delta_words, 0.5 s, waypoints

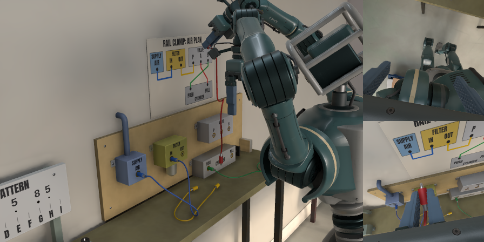R 88 88 1302, -57 66 49, 65 0 76, 14. L 156 221 936, 0 100 0, 64 0 77, 110. Base. Camera 677, -1 27 96, 100 3 0

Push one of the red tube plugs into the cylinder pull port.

R right 0 tipaway 0 close 14 L near 1 B500492500
